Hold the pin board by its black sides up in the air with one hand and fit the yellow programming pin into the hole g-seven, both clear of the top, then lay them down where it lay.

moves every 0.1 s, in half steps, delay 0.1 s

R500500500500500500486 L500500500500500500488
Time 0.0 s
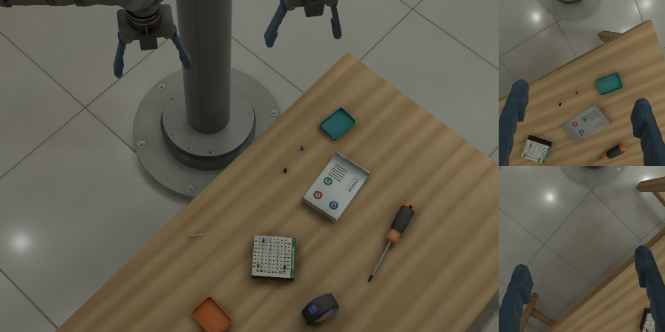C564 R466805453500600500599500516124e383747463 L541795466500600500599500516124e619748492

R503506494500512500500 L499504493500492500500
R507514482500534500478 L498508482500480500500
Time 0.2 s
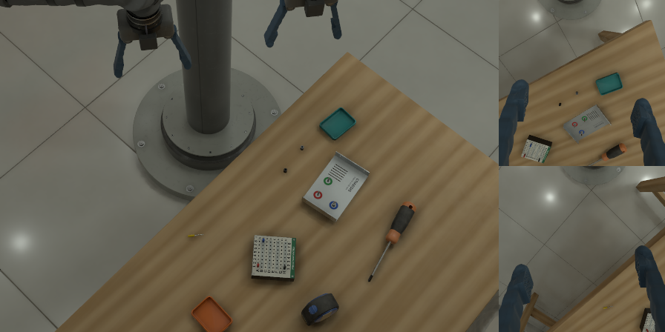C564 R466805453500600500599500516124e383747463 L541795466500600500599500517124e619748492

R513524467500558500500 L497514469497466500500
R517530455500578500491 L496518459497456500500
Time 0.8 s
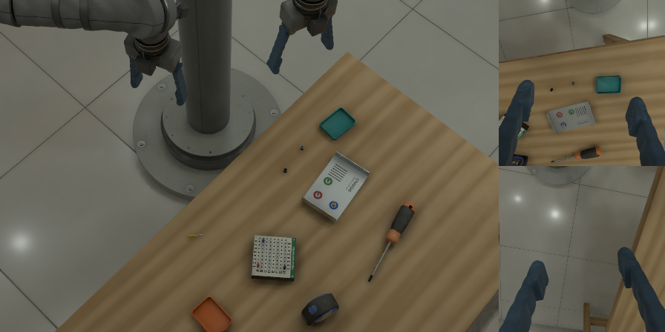C564 R469813442500600501589501454086e387753459 L540800456500600499585501552112e616752488

R524538436497598500500 L493526445494438503500
R524538436497598500492 L494524443494438503500
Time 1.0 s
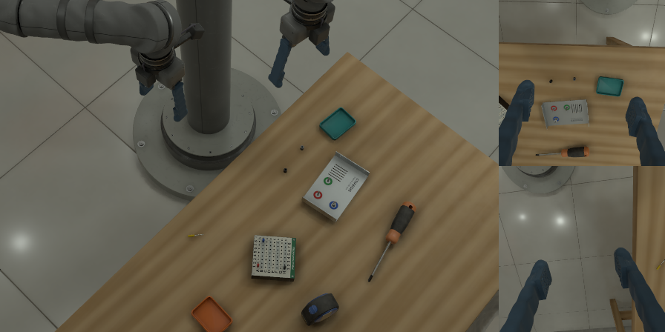C564 R471816437500600501572501430078e390756457 L540802451499600497574502567112e615754487

R525538435499596499500 L493526445494440503500
R524538433499596499492 L493524445494440503500
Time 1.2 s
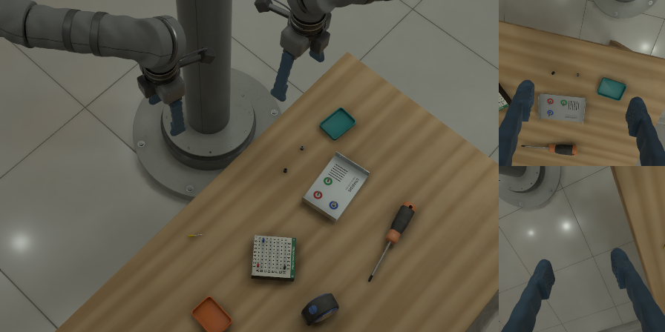C564 R473819431500600501549501413070e393760456 L539804447499600496561504579112e614756485

R524538433499596499500 L493526445496438504500
R524540433499598501493e544546487 L494526443496438504500e480534480
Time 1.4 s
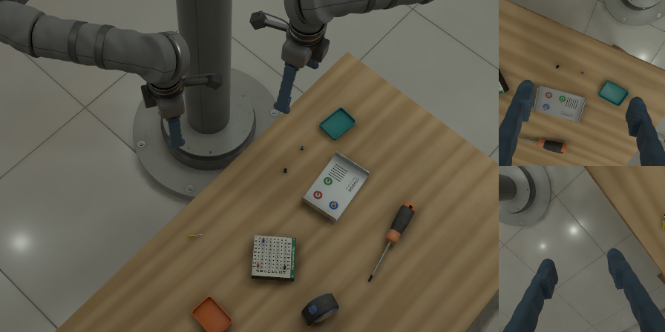C564 R476822426500600501522501402062e397763454 L538806442500600494545505589112e612757483

R524538433499598501500e547546487 L495526445496438504500e480536480
R524538436499598501492e548546488 L493524445494440506500
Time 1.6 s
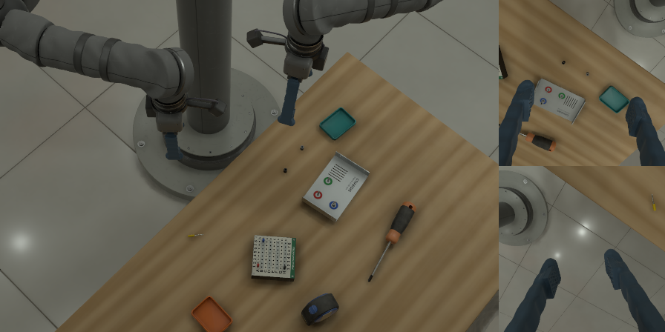C564 R478826420500600501493501400055e400767453 L538808437499600494528506596112e610760481

R524538436497596500500 L493524445494438506500
R522538438497596500492 L493526445494438506500
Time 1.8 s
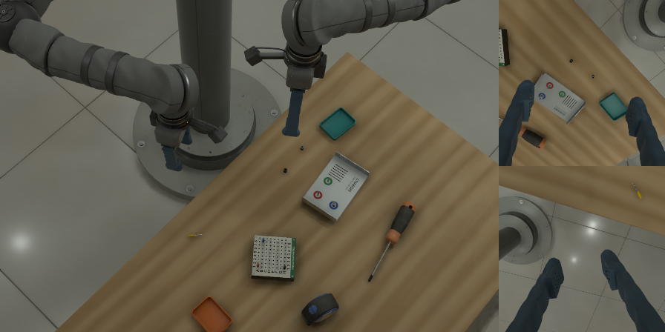C564 R479829414500600501464501407047e405771452 L537811432499600492509508599112e608763479

R522540438497596500500 L494526443494438506500
R521538439497598500492 L493526445494440506500
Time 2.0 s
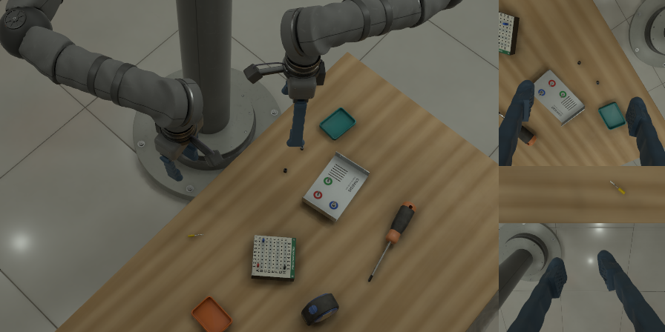C564 R481832409500600501439501421039e409774451 L537813428499600491490509599112e606766478

R522538443497598500500 L494526446496440507500
R521538445497598500492e552514495 L494524446496440507500
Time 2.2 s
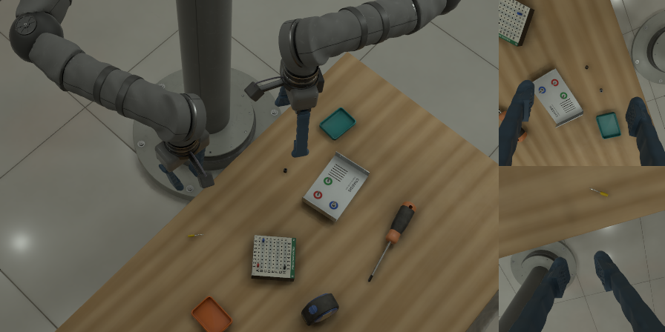C564 R483836404500600501419501442031e414777451 L536815423499599490473510596112e604768476

R519538446497596500500 L493524445494438509500
R519538449499596501493e554504497 L493524445494438509500
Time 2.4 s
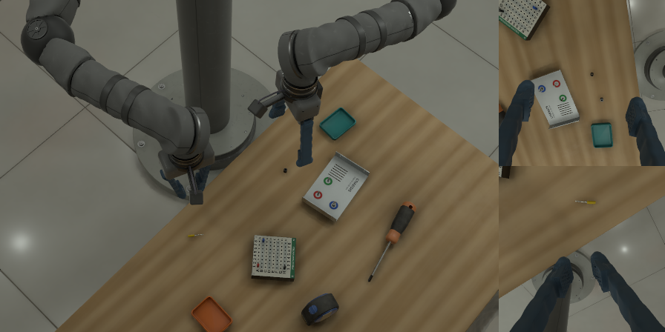C564 R485839399500600501405500468023e419779450 L536817418499599489455510589112e602770474

R518538453497596500500e554512500 L493526445494438509500e474520486
R517538457497598500500e552508501 L494526443494440509500e474514486
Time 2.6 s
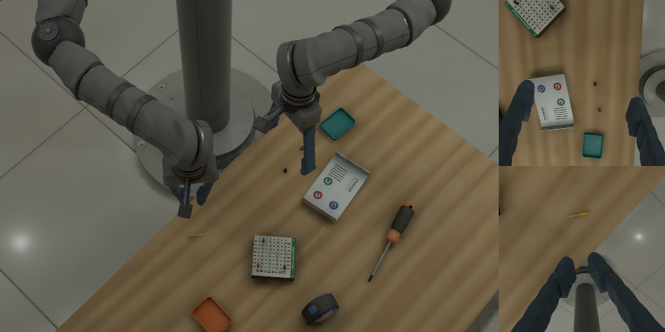C564 R487842395500600501400500496016e423780450 L535819413499599487439509579112e600773473

R514538460497598500500e551510503 L493526445494440509500e476506485
R513536465497598500500 L493526445494440509500e474506486
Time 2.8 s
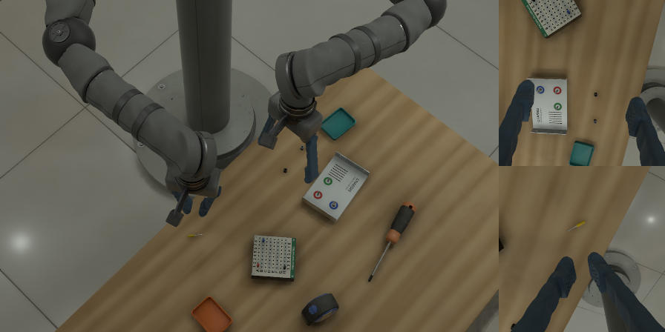C564 R488846391500600501403500525016e428781450 L534821408499599486426509566112e597774472

R511538469499596501500e550510504 L493524445496440510500e474502486
R510538473497596500500e547510507 L494524446496440510500e472508486
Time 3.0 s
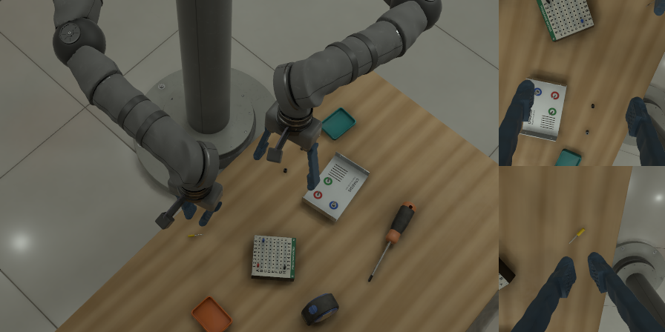C564 R489849388500600501414500552016e433781450 L534824404499599485415507552112e595774470

R507538479499594501500 L494522449496444510500e473510487
R507534484499592499500 L494522455496450510500e476508487
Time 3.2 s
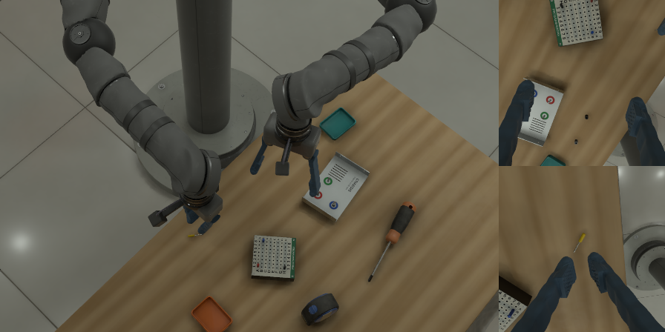C564 R490852386500600500433499574016e437782451 L533826399499599484407505535112e592775469

R504530490499580499500 L494518460494458509500e480504492
R501526493499568501500e516506504 L496514467496464507500
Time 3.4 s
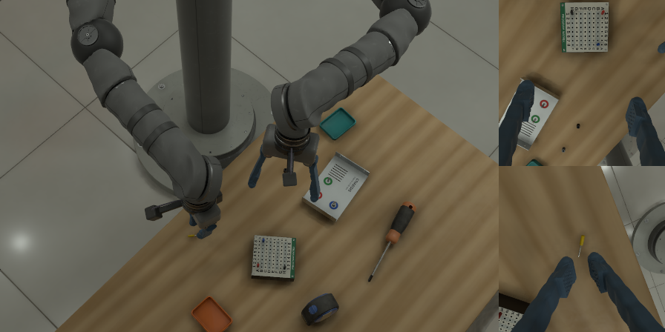C564 R490855385500600501455500589016e441783452 L533828395499599483402502521112e590776468

R503518497499546501500 L497508477496476504500
hold
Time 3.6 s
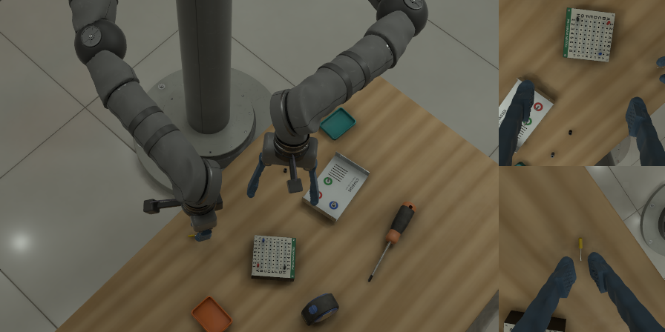C564 R490858384500600500473500596016e442785452 L532829392499598482401500511112e588776467

L501502496499496501500
hold
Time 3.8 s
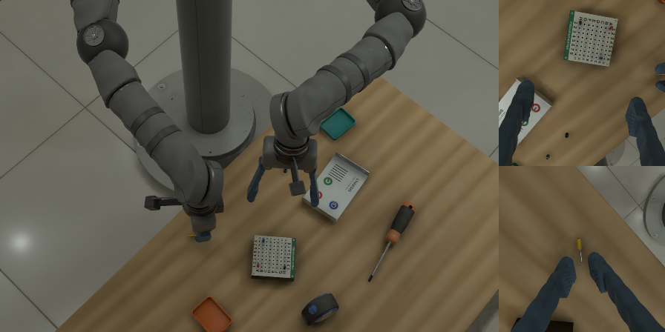C564 R491858384500600500479500598016e443784452 L532829392499598481400500507112e587776466

hold
R500500500500500500484
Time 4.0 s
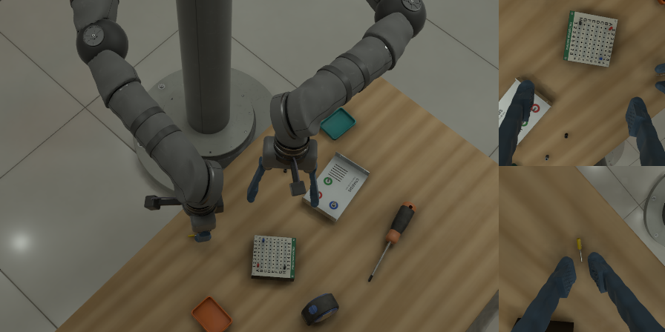C564 R491858384500600500480500598016e443784452 L532829391498598481400500507112e587777467

R500506500500502500500 L497504494
R500514500500506500500 L499508487
R501522501 L497514483
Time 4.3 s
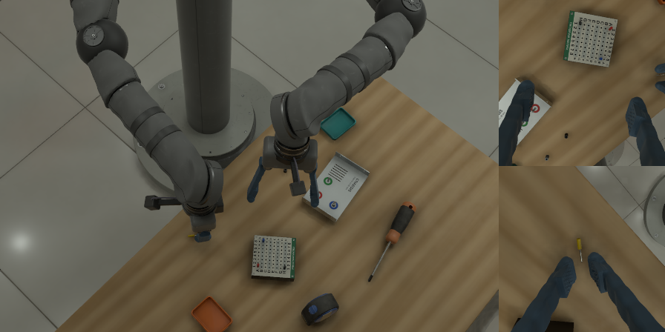C564 R491858384500600500480500598016e443784452 L532829391498598481400500507112e587777467

R501522501500504500500 L497516480
R501520501 L497518477
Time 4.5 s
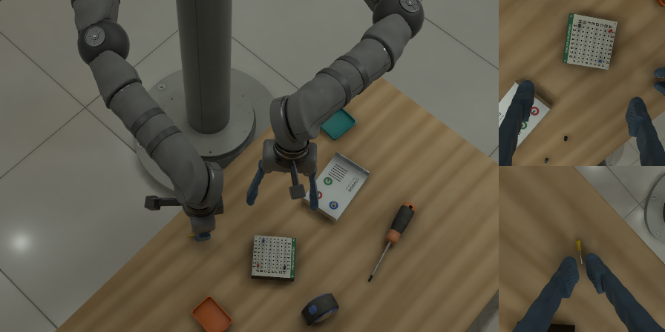C564 R491860384500600500482500598000e444785453 L532830390498598481400500507112e586777466

R500516500 L497520475
R501512499 L497522472
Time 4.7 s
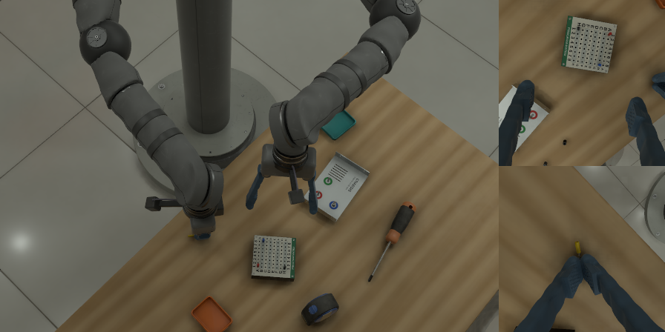C564 R491862384500600500482500598000e445786453 L532832389498598481400500507112e584777465

L496524470
R496504499500504500500 L496524467
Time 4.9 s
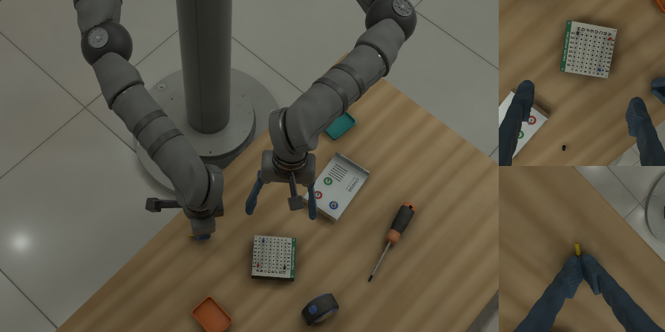C564 R491863384500600500483500598000e445787453 L531834386498598481400500507112e582778465

R489506497500510500500 L496526467
R480506497500528500500 L497526466
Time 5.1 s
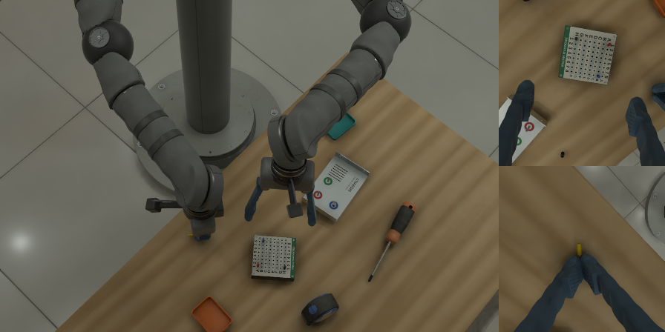C564 R491863384500600500483500599000e445787453 L531836383498598481400500507112e580779464

R472506497500546500500 L497526466
R465506499500560500500 L497524466
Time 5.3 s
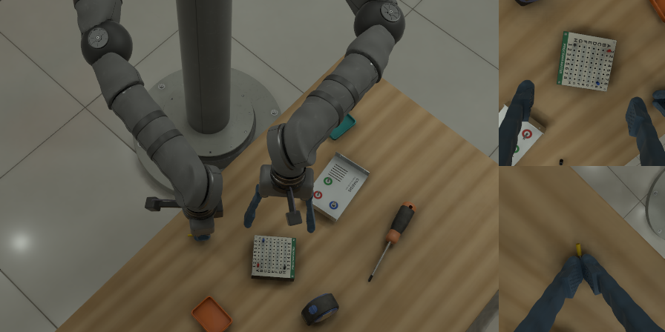C564 R490863384500600500488500599000e445787453 L531838380498598481400499507112e577779463

R465506502500568500500 L496522467499500499500
R466506506500570500500e455508497 L496522470
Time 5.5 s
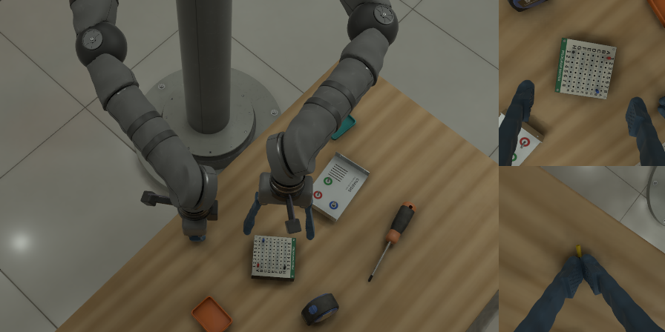C564 R488863384500600500505500600000e441788453 L530840377498598481400499507112e573780462

R466506509500572500500 L496520473
R468506513500570500500 L496518476
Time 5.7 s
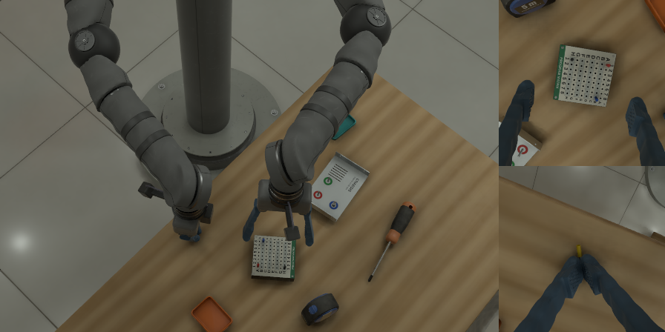C564 R485863384500600500525500597000e438788452 L530842375498598481400500507112e570780461

R469508517501568501500 L498516476
R472506520503556500500 L497516480
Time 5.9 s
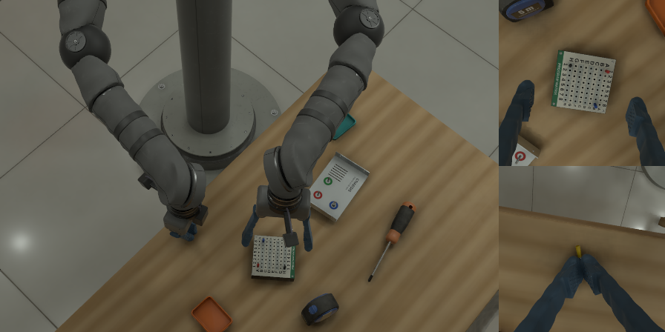C564 R482863385500600499545501589000e433789452 L530844372499598481400500507112e567780460

R475506520503540500500 L498514482
R479506519 L498512484
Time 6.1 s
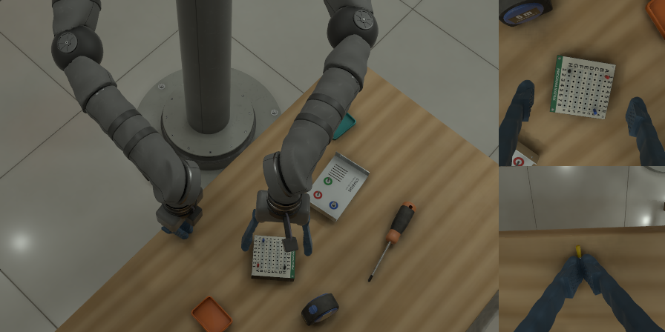C564 R481863386500600499558501582000e429790452 L530845371499598481400500507112e563780460

R482506516501508501500 L499510487
L499506490
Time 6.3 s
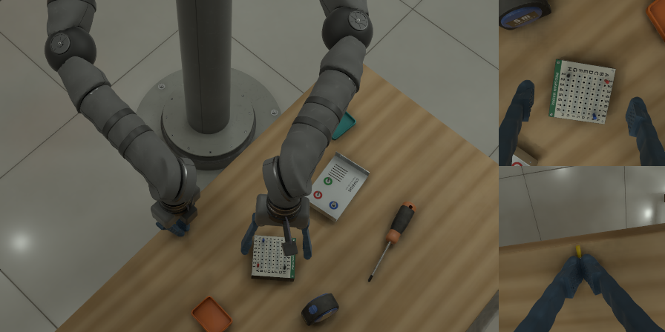C564 R478863388500600500567500574000e426791453 L530846369499598481400500507112e561780459

hold
L500502497
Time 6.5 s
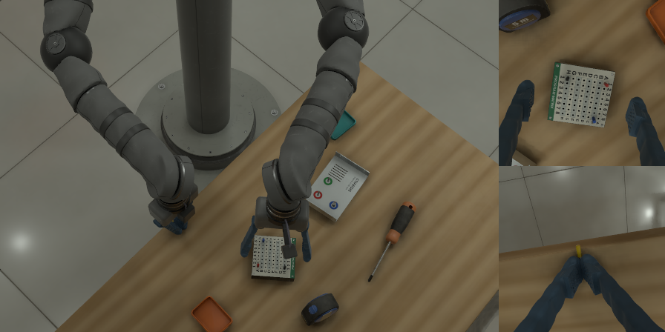C564 R477863389500600500568500573000e424791453 L529847368499598481400500507112e559780459

hold
hold
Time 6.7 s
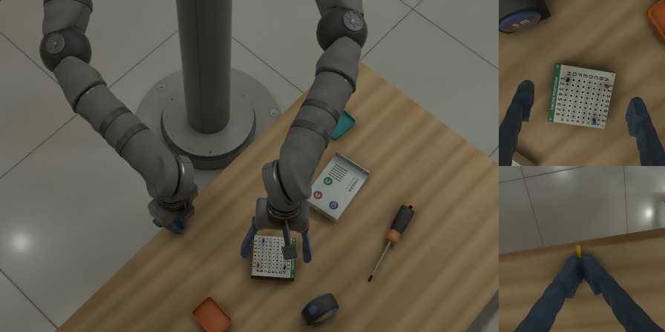C564 R477863389500600500568500573000e424791453 L530847368499598481400500507112e559780459

hold
R496504504 L500510500500500500494
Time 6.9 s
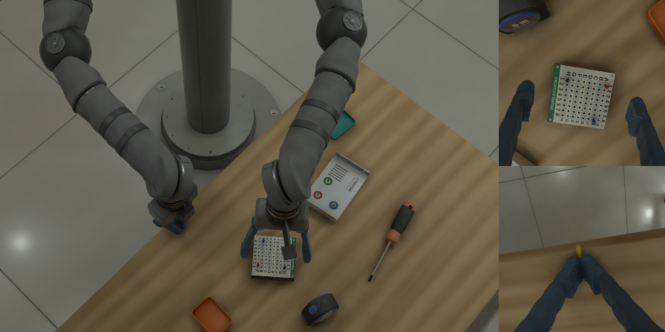C564 R477863389500600500568500573000e424791453 L529847368499598481400500507112e559780459

R494504506 L500520500
R493504504 L500528500
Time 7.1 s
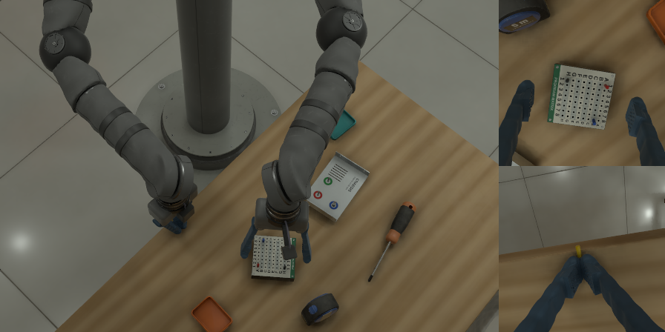C564 R477863389500600500568500573000e424792453 L529848368499598481400500507112e559781459

R494502503500500500507 L499530499503500500500
R496498501 L500532497
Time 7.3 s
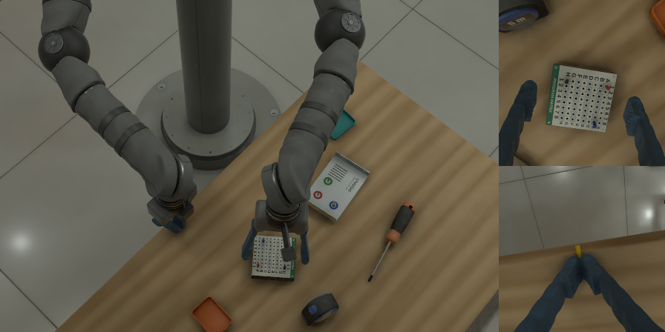C564 R477863389500600500568500573000e423792453 L529851368499598481400500507106e558782459

R497494503499500499500 L500532497
R494490506493500493500 L500530497
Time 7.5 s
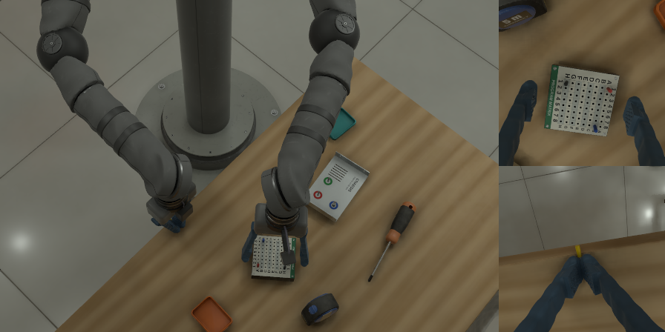C564 R476863389500600500568500573000e423792453 L529853368499598482400500507106e555782459

R490488510487500485500 L500528497
R480492517480500477500 L499522499
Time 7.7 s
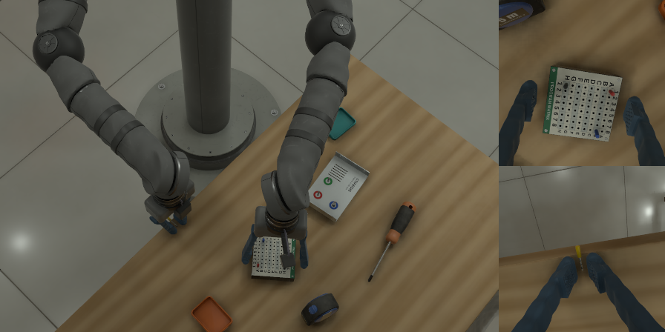C564 R476862390502600498568500573013e421792453 L530856368499598482400500507106e554783459

R473496521474500472500 L499520499
R475502523472498469500 L501516499
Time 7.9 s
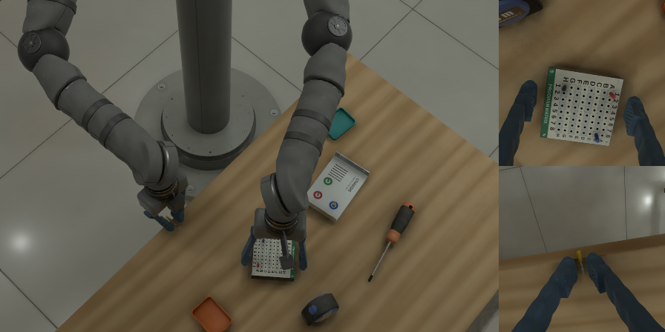C564 R474862391509599492568500573013e413795455 L529858367499598482400500507106e552784459

R479508521470498468500 L501514499
R486514514474500472500 L499510499
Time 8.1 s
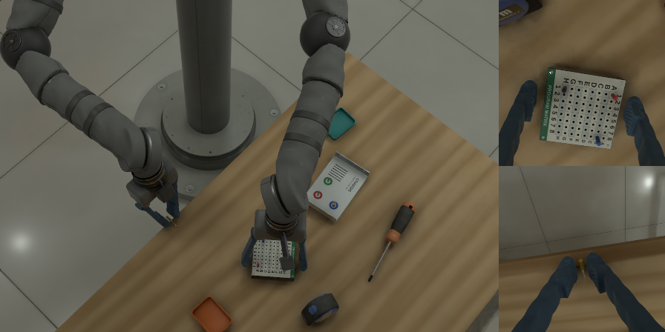C564 R472862393518597483568501573013e402800460 L529859367499598482400500507106e551784459

R492516509480500477500 L499510499
R497512503487500485500
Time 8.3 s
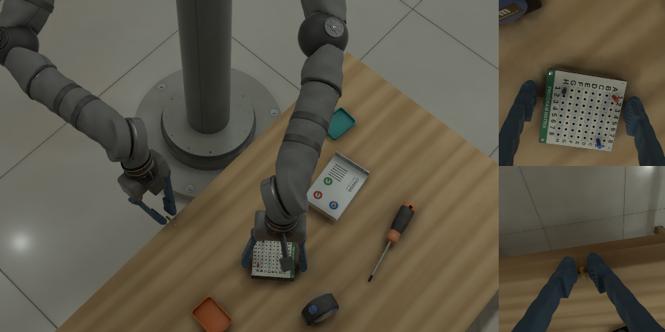C564 R471863395526594475568501573013e394805466 L529860367499598482400500507106e550785459

R500510500491500489500 L500506500
R500506500
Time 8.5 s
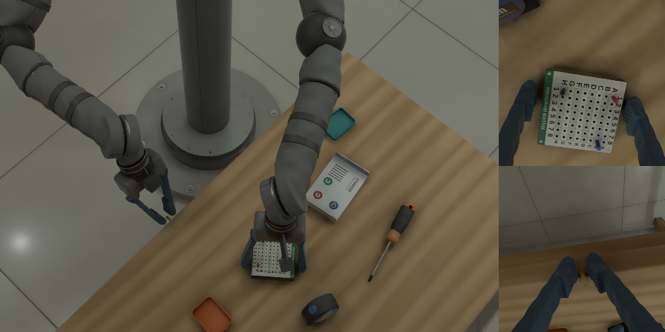C564 R470864395530591472568501573013e390809469 L529861367499598482400500507106e549785459

hold
hold
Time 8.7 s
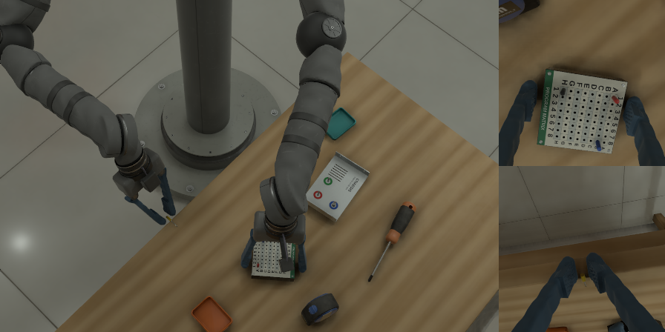C564 R470865395531590471568500573013e389810471 L529861367499598482400500507106e549785459

R500500500
hold
R500500500500500500487 L500500500500500500460
L500500500500500500460
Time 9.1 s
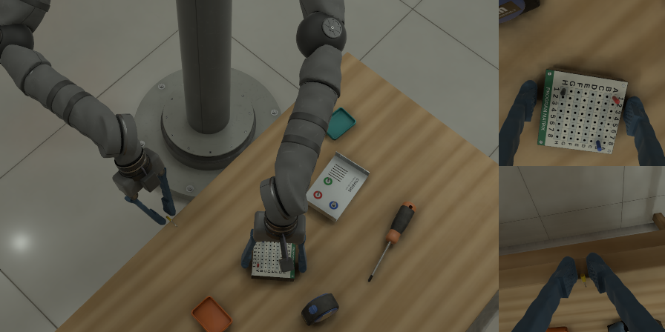C564 R470865395531590471568500573013e389810471 L529861367499598482400500507106e549785459

L500500500500500500460
L500500500500500500460
